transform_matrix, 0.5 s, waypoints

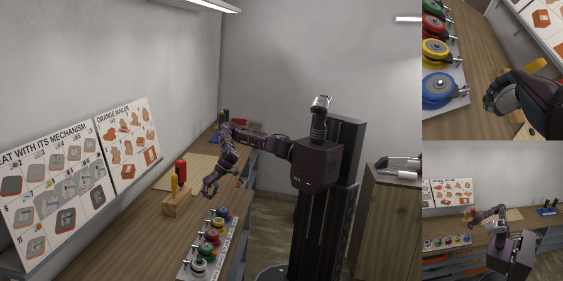R 444 -268 95, 0 -1 -100, 97 -25 0, 15, tips 12 25 104, 20 52 105, 5 53 105, -9 36 47, -18 35 43. Base. Camera 1326 761 817, -61 -72 -32, -77 64 4
matrix: 0.254 0.967 0.003 0.444 0.967 -0.254 -0.006 -0.268 -0.005 0.005 -1.000 0.095; gripper: 0.015; thumb: 0.012 0.025 0.104; index: 0.020 0.052 0.105; middle: 0.005 0.053 0.105; ring: -0.009 0.036 0.047; little: -0.018 0.035 0.043
base: 0.000 0.000 0.000

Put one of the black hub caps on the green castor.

matrix: 0.253 0.968 0.006 0.533 0.968 -0.253 -0.003 -0.174 -0.001 0.006 -1.000 0.103; gripper: 0.001; thumb: 0.013 0.038 0.101; index: 0.019 0.044 0.103; middle: 0.005 0.046 0.103; little: -0.018 0.034 0.043
